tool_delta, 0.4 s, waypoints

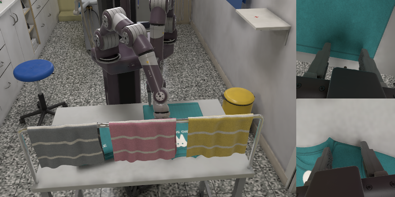R 55 854 873, 4 89 -45, -100 0 -9, 56. L 33 859 1208, 1 99 -13, -100 0 -10, 56. Base. Camera 1696, -1 57 82, 100 1 0

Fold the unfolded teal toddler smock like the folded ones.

R498499504500500500500 L497506504500500501500 B501500500
